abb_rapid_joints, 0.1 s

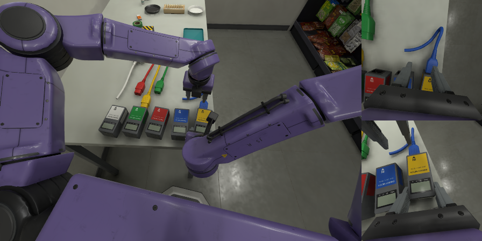R joints 126 5 59 135 37 86 111, 372 -6 36, 67 1 -74, 1 -100 0, 60. L joints 118 22 65 101 79 82 51, 499 37 82, 20 1 -98, 2 -100 0, 50. Torso joints 640. Camera 116 14 540, 50 11 -86, 22 -98 0
T_ROB_R: MoveAbsJ [126.4,4.6,58.9,135.1,37.2,86.0,110.9], vmax, fine, tool0;
T_ROB_R: g_MoveTo 59.6;
T_ROB_L: MoveAbsJ [118.2,21.9,64.6,101.3,78.9,82.0,51.3], vmax, fine, tool0;
T_ROB_L: g_MoveTo 49.9;
Set_torso [639.8];

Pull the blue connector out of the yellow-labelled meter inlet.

T_ROB_R: g_MoveTo 49.6;
T_ROB_L: MoveAbsJ [117.8,17.1,65.5,100.5,75.8,80.0,57.2], vmax, fine, tool0;
